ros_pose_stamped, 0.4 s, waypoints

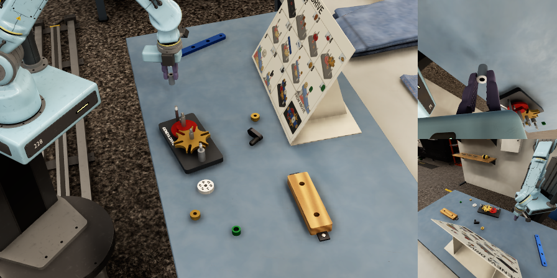R 408 301 62, 0 0 -100, 91 42 0, 16. Camera 1344 -786 1064, -46 60 -66, 83 56 -7
pose: {position: {x: 0.4083, y: 0.3005, z: 0.0624}, orientation: {x: -0.538, y: -0.843, z: 0.000, w: 0.001}}
gripper: {position: 0.0162}

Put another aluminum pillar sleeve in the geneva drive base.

pose: {position: {x: 0.5108, y: 0.1845, z: 0.1188}, orientation: {x: -0.538, y: -0.843, z: 0.000, w: -0.005}}
gripper: {position: 0.0000}
